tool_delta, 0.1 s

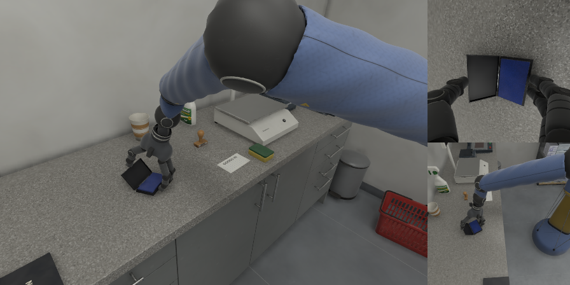R -217 579 720, -35 93 12, 87 37 -32, 124, tips 0 -74 178, 15 72 179, -15 72 180. Camera 629, 2 52 85, 100 -3 0

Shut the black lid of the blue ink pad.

R500502502503500500485t500505501i500498501m500498500
